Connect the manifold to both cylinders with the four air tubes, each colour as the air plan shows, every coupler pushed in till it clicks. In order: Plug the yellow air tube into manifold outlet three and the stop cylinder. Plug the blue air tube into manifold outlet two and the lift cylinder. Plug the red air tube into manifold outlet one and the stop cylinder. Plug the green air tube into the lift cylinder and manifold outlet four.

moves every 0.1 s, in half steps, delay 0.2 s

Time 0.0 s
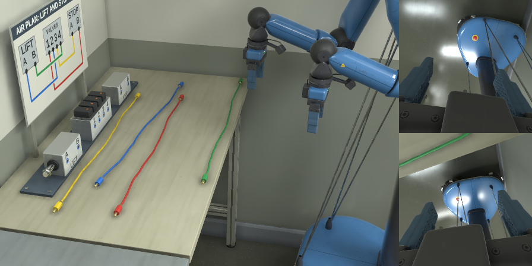C530 R548704695500600500534500594094e623671709 L587704619500600500534500594094e663666607

hold
B501501500
B505504499
B510509498
B516513497
B520517496
B525521496
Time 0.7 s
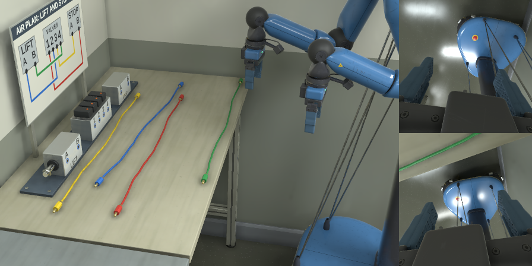C530 R545704694499600500534501594094e620671708 L584704618500600500534500594094e661666606

B528524495
B532526494
B534529494
B537531494
B539533493
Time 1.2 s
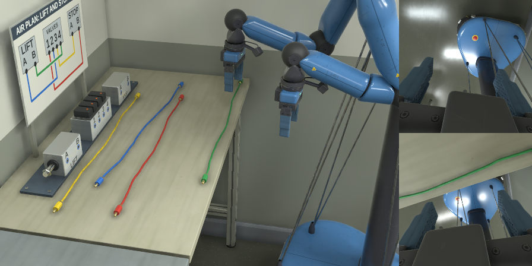C530 R526704689499600500536500593094e603671703 L564704613500600500536500593094e642666600

B540534493
B540534493
B541534492
B540533492
B538532493
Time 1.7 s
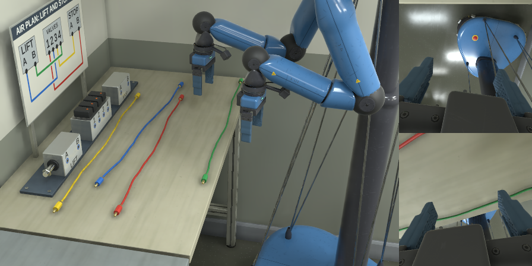C530 R500704683500600500538500592094e578671694 L535704605500600500538500592094e614666590

B536531494
B534528494
B531525495
B527523495
B522520496
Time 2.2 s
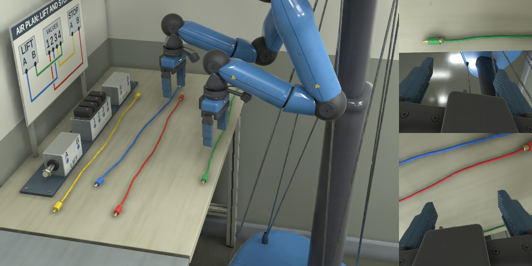C530 R475704678500600500541500591094e553671687 L509704599500600500541500591094e586666582

B518515497
B513511498
B508507498
B504503499
hold
